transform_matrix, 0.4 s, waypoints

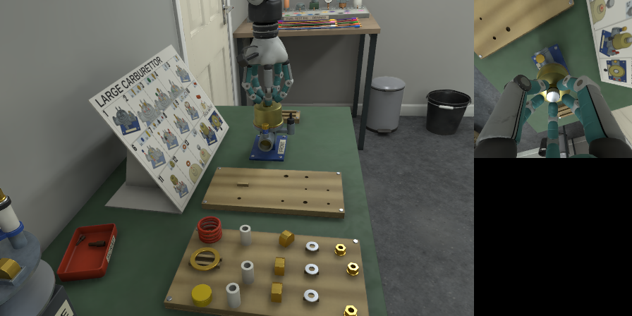R 655 -171 152, 0 0 -100, 46 -89 0, 32, tips 0 -24 146, 23 -8 146, 15 19 146, -14 20 146, -23 -7 146. Base. Camera 298 615 492, 44 -74 -51, -88 -47 -7
matrix: 0.886 0.463 -0.001 0.655 0.463 -0.886 -0.001 -0.171 -0.002 0.000 -1.000 0.152; gripper: 0.032; thumb: 0.000 -0.024 0.146; index: 0.023 -0.008 0.146; middle: 0.015 0.019 0.146; ring: -0.014 0.020 0.146; little: -0.023 -0.007 0.146
base: 0.000 0.000 0.000

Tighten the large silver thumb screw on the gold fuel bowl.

matrix: 0.889 0.457 -0.002 0.655 0.457 -0.889 -0.001 -0.171 -0.003 0.000 -1.000 0.152; gripper: 0.024; thumb: 0.000 -0.020 0.146; index: 0.019 -0.006 0.146; middle: 0.012 0.017 0.146; ring: -0.013 0.017 0.146; little: -0.020 -0.006 0.146
